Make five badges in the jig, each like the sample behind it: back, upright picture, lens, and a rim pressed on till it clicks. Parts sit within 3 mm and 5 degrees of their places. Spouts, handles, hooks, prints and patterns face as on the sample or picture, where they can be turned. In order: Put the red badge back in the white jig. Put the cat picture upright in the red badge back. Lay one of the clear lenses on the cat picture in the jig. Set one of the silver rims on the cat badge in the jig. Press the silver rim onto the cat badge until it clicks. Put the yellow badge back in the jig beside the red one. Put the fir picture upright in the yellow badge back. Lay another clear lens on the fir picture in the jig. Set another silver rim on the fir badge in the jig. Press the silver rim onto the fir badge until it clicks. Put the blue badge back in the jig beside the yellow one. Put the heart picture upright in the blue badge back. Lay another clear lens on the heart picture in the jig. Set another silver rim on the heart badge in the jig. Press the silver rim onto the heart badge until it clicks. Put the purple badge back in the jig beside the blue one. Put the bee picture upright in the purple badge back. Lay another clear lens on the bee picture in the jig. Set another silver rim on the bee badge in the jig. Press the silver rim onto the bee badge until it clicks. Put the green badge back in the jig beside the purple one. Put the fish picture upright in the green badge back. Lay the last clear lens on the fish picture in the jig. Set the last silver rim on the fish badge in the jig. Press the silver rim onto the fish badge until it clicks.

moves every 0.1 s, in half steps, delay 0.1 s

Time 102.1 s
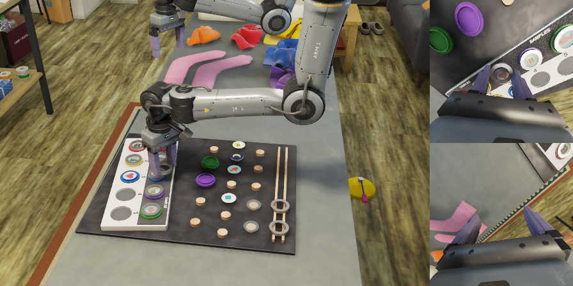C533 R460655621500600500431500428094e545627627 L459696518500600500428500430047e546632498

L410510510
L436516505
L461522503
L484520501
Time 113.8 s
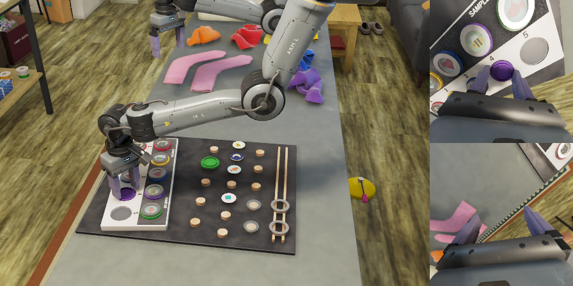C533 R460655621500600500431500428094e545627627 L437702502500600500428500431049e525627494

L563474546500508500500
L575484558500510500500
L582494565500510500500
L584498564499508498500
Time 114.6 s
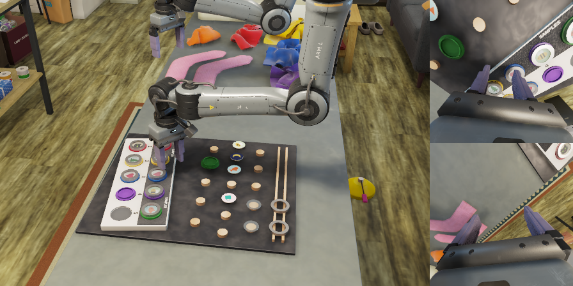C533 R460655621500600500431500428094e545627627 L468696525500600500420500440049e553632497

L581500563500508500500
L580500561501508497500
L583502562501508497500
L581502563500508500500
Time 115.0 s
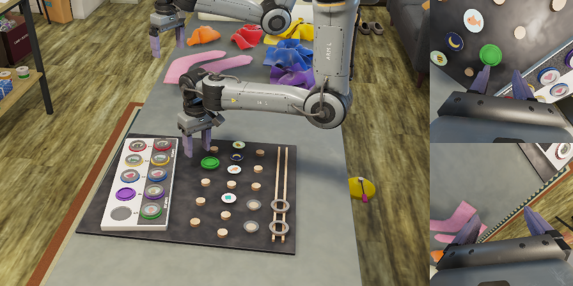C533 R460655621500600500431500428094e545627627 L486696539500600500417500445049e563632493

L583502562500510500500
L580504561500510500500
L575510558502508499500
L566518551502508499500
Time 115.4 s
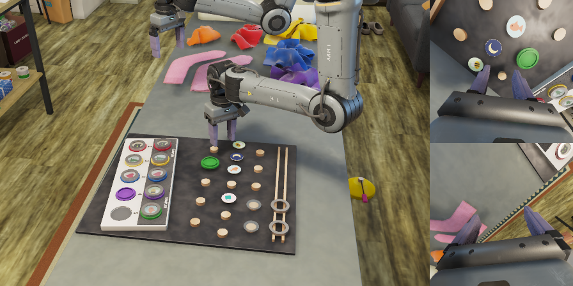C533 R460655621500600500431500428094e545627627 L505696553500600499413499451049e565631486

L546526535500506500500
L524530519500504500500
L509524507
L503514501
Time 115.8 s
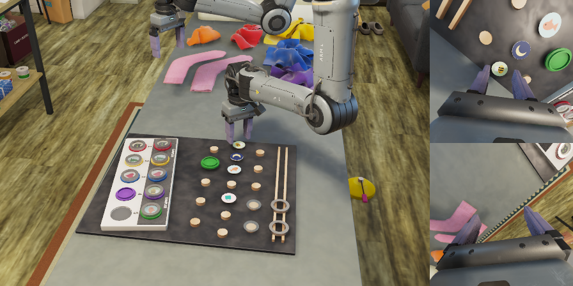C533 R460655621500600500431500428094e545627627 L515702561499600500411499455049e561631484

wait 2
L500500500
hold
L500502500
L500510500500502500500
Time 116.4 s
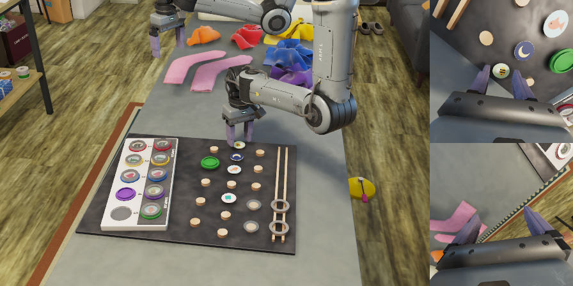C533 R460655621500600500431500428094e545627627 L516704561500600500411500455049e561631484

L500518500
L500514500500502500500
L500508500
hold
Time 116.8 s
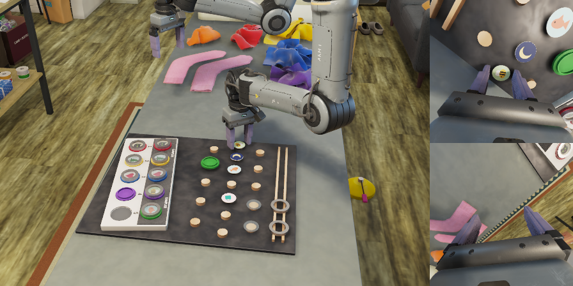C533 R460655621500600500431500428094e545627627 L516706561500600500410500456049e560631485

hold
L500500500500500500489
hold
hold
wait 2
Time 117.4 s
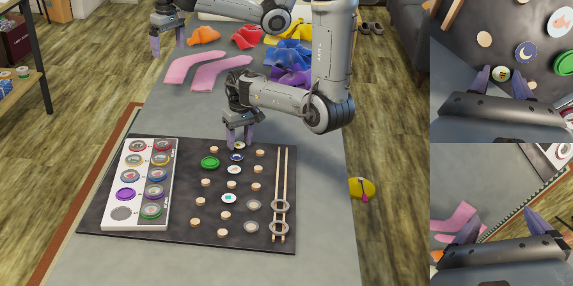C533 R460655621500600500431500428094e545627627 L516707561500600500410500456043e560631485

hold
L500500500500500500497
L500500500500500500490
hold
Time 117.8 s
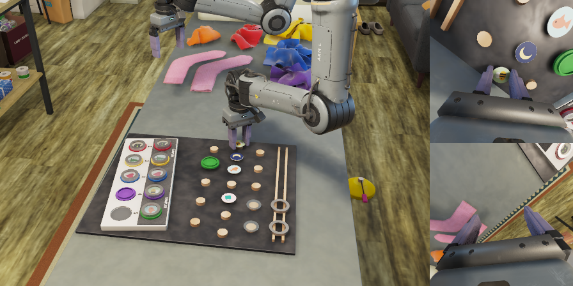C533 R460655621500600500431500428094e545627627 L516707561500600500410500456033e560631485

L500500500500500500509
hold
hold
hold
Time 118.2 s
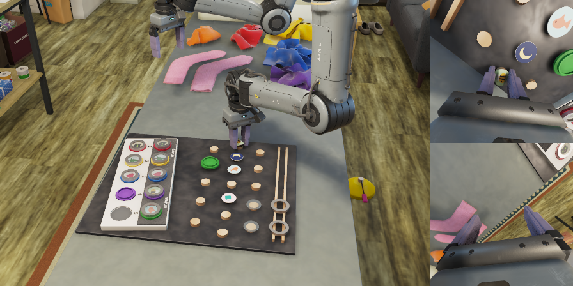C533 R460655621500600500431500428094e545627627 L516707561500600500410500456029e560631485

hold
hold
hold
L498488501500502500500
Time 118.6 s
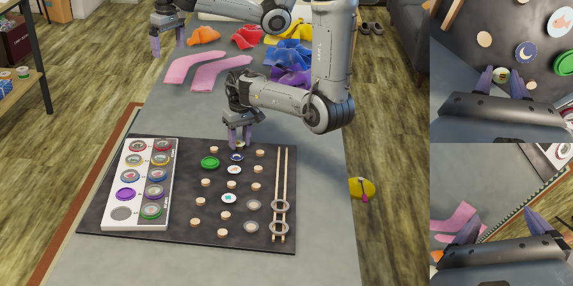C533 R460655621500600500431500428094e545627627 L516707561500600500410500456038e560631485

L495474498500504500500
L483464487500506500500
L466458474500510500500
L443464456500512500500
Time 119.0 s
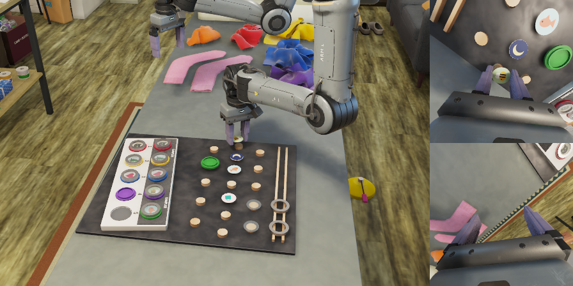C533 R460655621500600500431500428094e545627627 L513701559500600500408500460038e562631484

L425476443500512500500
L419488437500512500500
L417496438500512500500
L417500438500512500500
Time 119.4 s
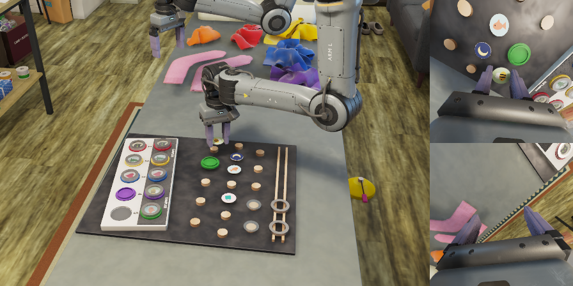C533 R460655621500600500431500428094e545627627 L497696546500600500405500469038e565631489

L416498436498512501500
L416498436498512501500
L416500436500512500500
L415500438500512500500
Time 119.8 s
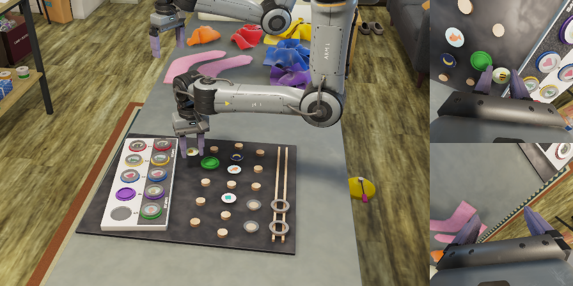C533 R460655621500600500431500428094e545627627 L478696532500600500403500478038e560632495

L415500438498512501500
L416498436498512501500
L416500436500512500500
L416502436501512502500
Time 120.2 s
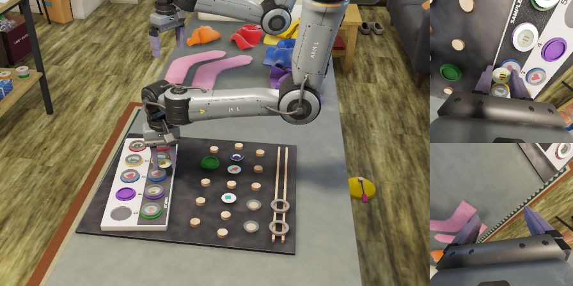C533 R460655621500600500431500428094e545627627 L462696520501600500401501486038e546632498

L417502438499512503500
L424508440498512501500
L433516447500512500500
L451524464500510500500
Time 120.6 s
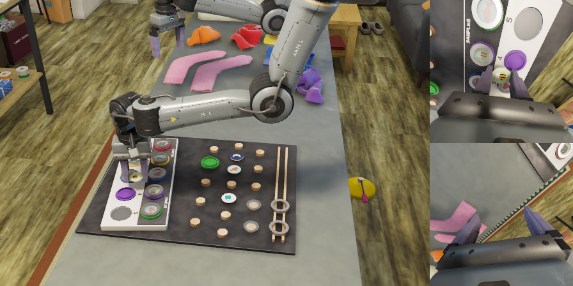C533 R460655621500600500431500428094e545627627 L442698505500600500400500496038e529628494

L472526480500506500500
L490522491
L499514498499502503500
L500506500
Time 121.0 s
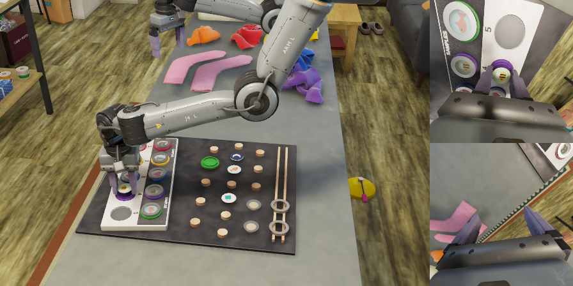C533 R460655621500600500431500428094e545627627 L437703501501600500400501501038e520625489

L500502500500500500500
hold
hold
L501500502500500500509
hold
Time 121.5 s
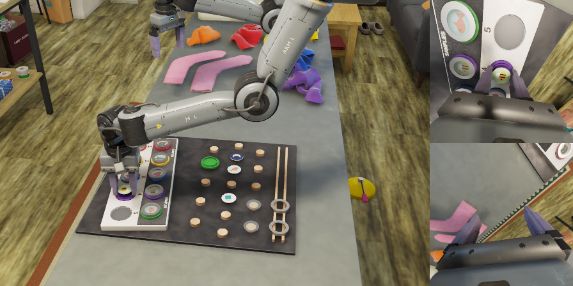C533 R460655621500600500431500428094e545627627 L437703501500600500400500501038e520625489

hold
hold
hold
hold
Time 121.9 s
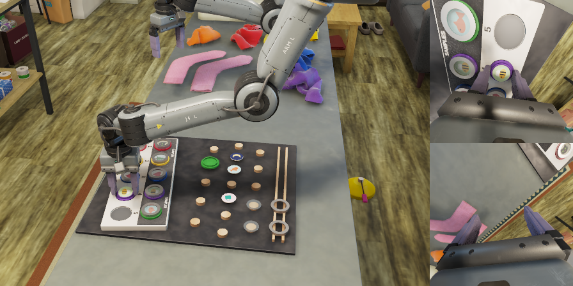C533 R460655621500600500431500428094e545627627 L437703501500600500400500501047e520625489

hold
hold
hold
L500500500500500500506
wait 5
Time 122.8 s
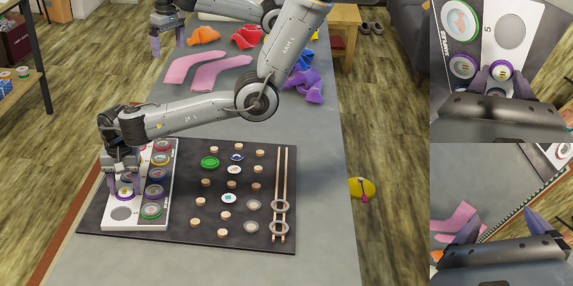C533 R460655621500600500431500428094e545627627 L437703501500600500400500501053e520625489

L499496498
L499488498
L500488500500492500500
L500494500500476500500
L500498500500466500500
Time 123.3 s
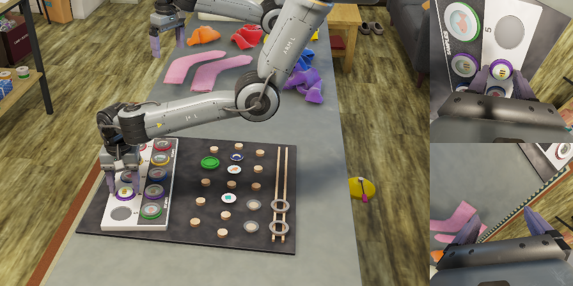C533 R460655621500600500431500428094e545627627 L437701501500600500400500499053e521625489

L500500500500464500500
L501502502500464500500
L500500500500462500500
L500500500500462500500
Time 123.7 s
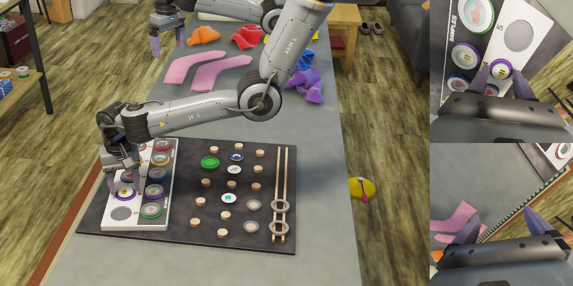C533 R460655621500600500431500428094e545627627 L437701501500600500404500472053e522626491

L500500500500464500500
L500500500500464500500
L500500500500464500500
L500500500500464500500
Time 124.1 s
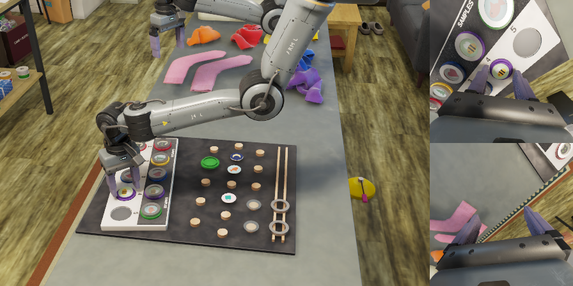C533 R460655621500600500431500428094e545627627 L437701501500600500416500446053e524626493

L500500500498464501500
L500500500498464501500
L500500500500464500500
L500500500500464500500
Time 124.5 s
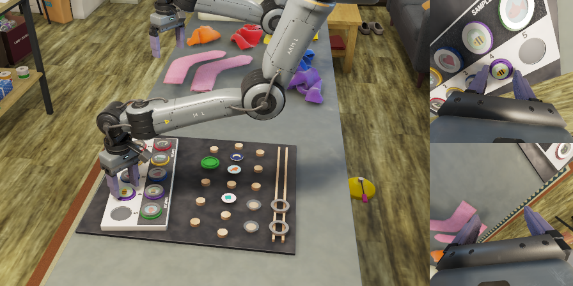C533 R460655621500600500431500428094e545627627 L437701501500600500434500425053e525627495

L500500500500464500500
L500500500500464500500
L500500500500464500500
L500500500500464500500
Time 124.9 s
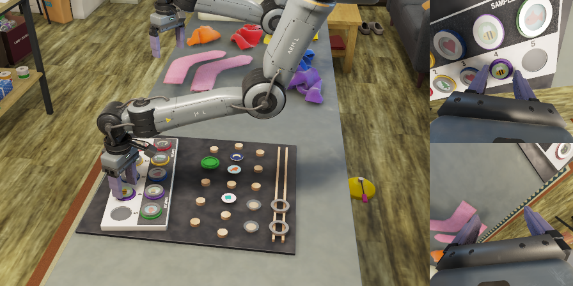C533 R460655621500600500431500428094e545627627 L437701501500600500457500409053e525627497

L500500500500464500500
L500500500500464500500
L501500502500464500500
L501504502500472500500
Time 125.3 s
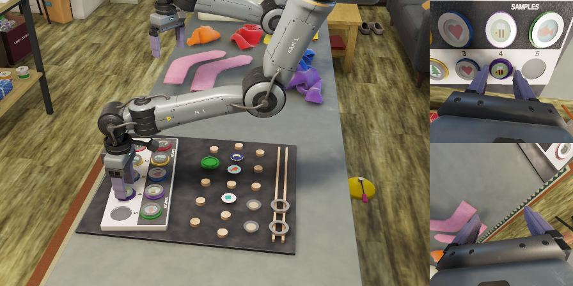C533 R460655621500600500431500428094e545627627 L437701501500600500484500401053e525627498

L500512500500486500500
L499512498
hold
L500502500
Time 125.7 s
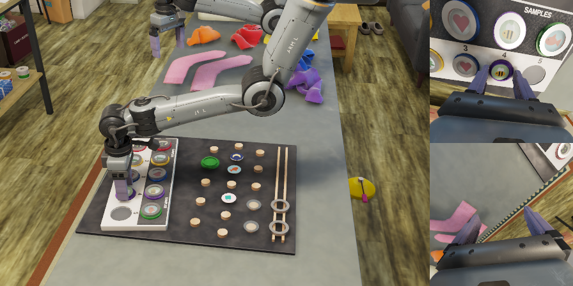C533 R460655621500600500431500428094e545627627 L437703501500600500498500400053e525627499

L500500500498500501486
hold
hold
hold
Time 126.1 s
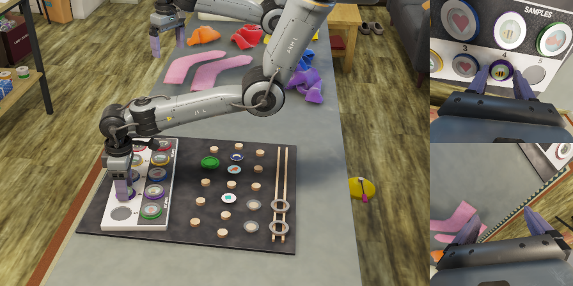C533 R460655621500600500431500428094e545627627 L437703501500600500498500400053e525627499

hold
hold
L500500500500500500508
hold
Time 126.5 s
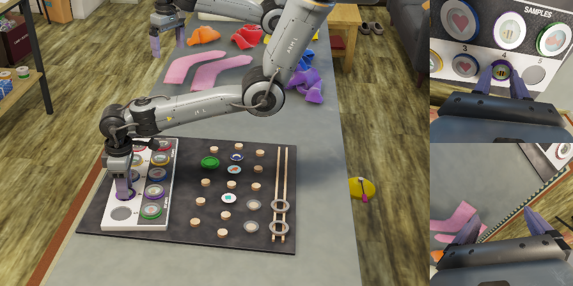C533 R460655621500600500431500428094e545627627 L437703501500600500498500400039e525627499

hold
hold
hold
hold
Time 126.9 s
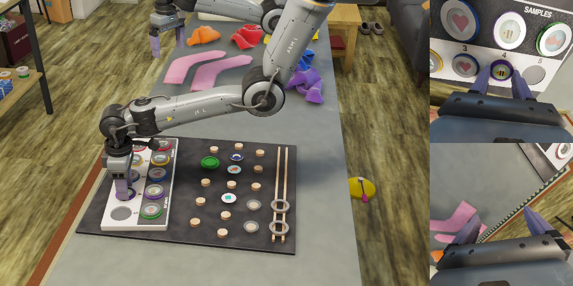C533 R460655621500600500431500428094e545627627 L437703501500600500498500400047e525627499

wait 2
L502490499500502500500
L506478500500506500500
L528472496500514500500
L552474492502520499500
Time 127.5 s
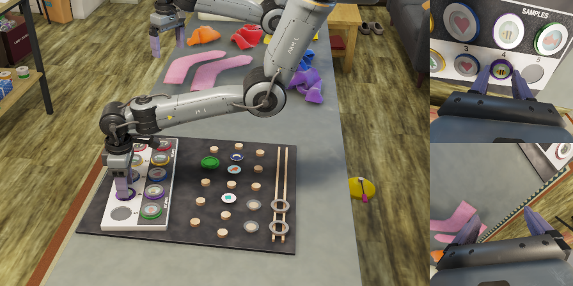C533 R460655621500600500431500428094e545627627 L437701501500600500495500400047e526628499

L579482489502522499500
L593488489500522500500
L600496490499524498500
L602500488499524498500
